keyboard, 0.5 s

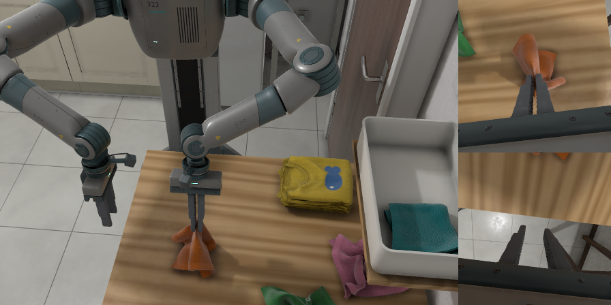R -336 1052 737, -1 99 -13, -9 -13 -99, 37. L -97 1066 710, -3 95 -32, -100 0 9, 7. Base. Camera 1184, -1 74 68, 100 1 0

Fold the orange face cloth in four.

L> d4 f34 w43 k7 j1 x2
